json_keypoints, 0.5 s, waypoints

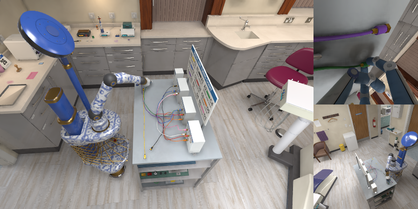R 509 426 911, 26 66 -70, 24 66 71, 19, tips 0 28 101, 12 3 146, -11 3 146. Base. Camera 496 -793 1968, 6 65 -75, 100 -7 2
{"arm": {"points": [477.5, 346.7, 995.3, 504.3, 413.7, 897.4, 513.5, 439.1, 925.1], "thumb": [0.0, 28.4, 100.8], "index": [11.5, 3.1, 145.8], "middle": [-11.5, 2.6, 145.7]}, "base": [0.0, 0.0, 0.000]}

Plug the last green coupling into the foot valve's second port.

{"arm": {"points": [477.8, 345.5, 990.6, 506.3, 416.3, 897.2, 512.2, 432.1, 914.0], "thumb": [0.0, 28.3, 100.8], "index": [1.7, -0.9, 141.1], "middle": [-1.9, -0.1, 141.4]}, "base": [-0.2, 0.0, 0.000]}
